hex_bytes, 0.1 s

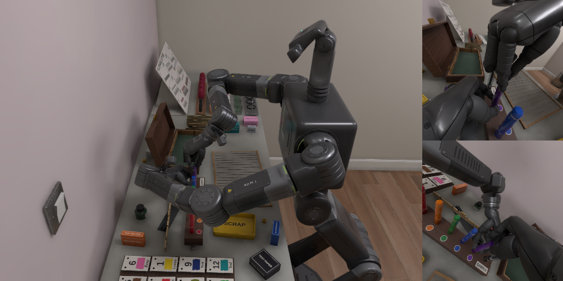R -47 831 1060, 0 100 -1, -100 0 -9, 0, tips 6 38 125, 24 54 127, 7 45 73, -9 39 65, -21 39 58. L -51 909 1060, 74 67 0, -1 0 -100, 3, tips 15 -34 124, 16 -59 125, 7 -45 62, -10 -43 56, -22 -42 51. Base. Camera 980, 1 56 83, 100 -2 0

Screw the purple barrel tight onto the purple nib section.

800800800800800800FFF80E7FC7F47F480F7FA800800800800800800800800800800800800800800800FFF800800800800800800800800800800800800800800800800800800
